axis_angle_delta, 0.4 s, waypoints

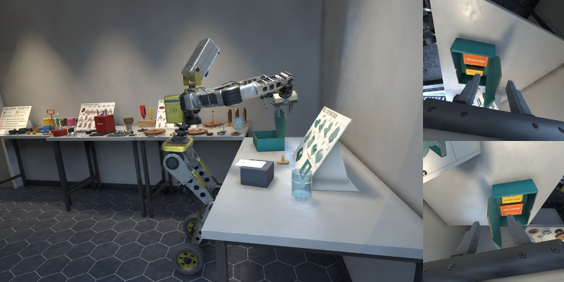R 556 -177 230, 8 51 -86, -99 -5 -12, 51. L 538 207 231, 13 -49 -86, 99 5 12, 50. Base. Camera 294 -1537 418, -10 97 -23, 99 9 -6

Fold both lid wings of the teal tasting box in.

right position: 1.2 2.1 -3.9; rotation: -0.09 0.99 -0.10 5.1; gripper: 4.2
left position: 1.7 -2.3 -3.8; rotation: -0.05 0.99 -0.10 4.7; gripper: 4.1
base: 0.0 0.0 0.0
